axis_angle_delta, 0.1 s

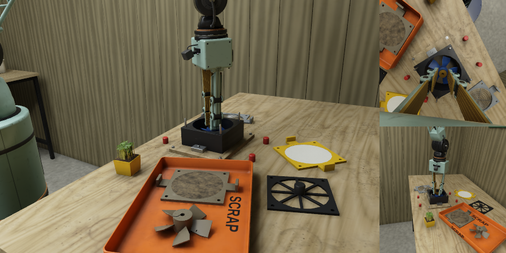R 427 -532 82, 0 0 -100, 63 77 0, 33. Base. Camera -371 -1000 408, 77 53 -35, 55 -83 -5

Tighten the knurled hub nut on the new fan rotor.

position: 0.0 0.0 0.1; rotation: 0.00 0.00 1.00 14.3
base: 0.0 0.0 0.0
